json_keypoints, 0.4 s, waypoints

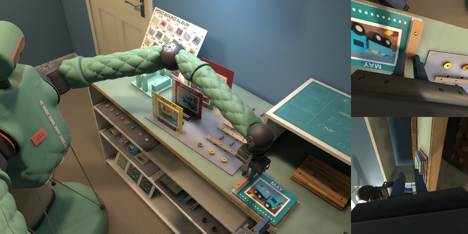R 1023 -180 865, 58 81 0, 13 -9 -99, 22. L 960 -2 873, -1 1 -100, -81 58 2, 19. Base. Camera 822 -704 1758, -14 73 -67, 98 20 1
{"right": {"points": [953.4, -277.4, 865.0, 1020.4, -177.9, 885.9, 1025.8, -181.6, 844.6]}, "left": {"points": [961.6, -3.7, 992.7, 944.3, 9.0, 873.1, 975.8, -13.5, 872.4]}, "base": [0.0, 0.0, 0.000]}

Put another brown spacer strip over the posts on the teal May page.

{"right": {"points": [953.6, -277.7, 864.7, 1020.6, -178.2, 885.5, 1026.0, -181.9, 844.3]}, "left": {"points": [961.6, -4.3, 985.5, 951.9, 3.0, 865.7, 968.2, -8.7, 865.3]}}
